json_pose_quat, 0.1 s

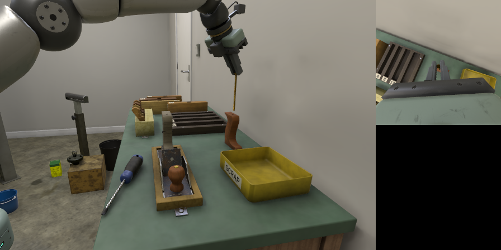R 737 346 248, 51 26 -82, 44 -90 0, 9. Camera 464 -307 287, 17 94 -30, 98 -18 0
{"arm": {"position": [0.737, 0.346, 0.248], "rotation": [0.069, -0.929, -0.218, -0.293], "gripper": 0.009}}

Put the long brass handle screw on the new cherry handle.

{"arm": {"position": [0.736, 0.346, 0.246], "gripper": 0.000}}
